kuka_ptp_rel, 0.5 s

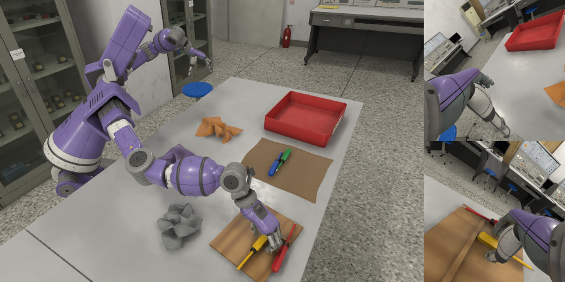R joints 68 80 -15 54 55 -66 31, 436 -766 829, 0 0 -100, 47 -89 0, 44, tips 15 18 124, 21 76 125, 4 76 125, -12 76 121. L joints 135 44 -68 110 71 -98 61, 551 139 1003, 0 0 -100, -100 0 0, 96, tips 15 12 123, 21 -106 124, 4 -106 125, -12 -107 122. Torso joints 260. Base. Camera 143 -1179 1543, 27 77 -59, 93 -35 -4

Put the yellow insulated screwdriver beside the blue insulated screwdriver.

R: PTP_REL {A1 -1.33, A2 0.47, A3 0.20, A4 0.65, A5 0.69, A6 0.37, A7 0.71}
R: GRIP(26.8)
R: SET_thumb({thumb_x -0.1, thumb_y 10.4, thumb_z 0.0})
R: SET_index({index_x 0.0, index_y -10.3, index_z 0.0})
R: SET_middle({middle_x 0.0, middle_y -10.3, middle_z 0.0})
R: SET_ring({ring_x 0.0, ring_y -9.7, ring_z 0.0})
